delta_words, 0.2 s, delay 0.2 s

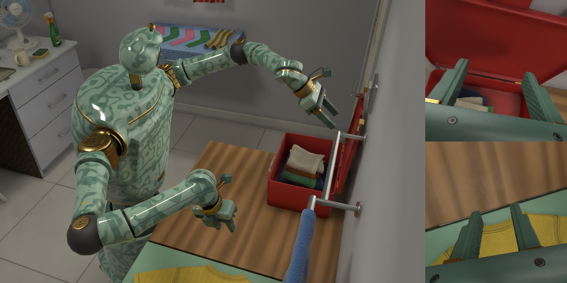R 1 874 724, 28 95 16, 90 -20 -39, 34. L 357 705 1012, 69 68 -24, -35 2 -94, 67. Base. Camera 1026, -2 61 79, 100 4 0

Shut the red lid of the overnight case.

R right 0 L right 40 up 47 near 11 tipnear 4 cw 1 tipright 9 open 3 B500500500
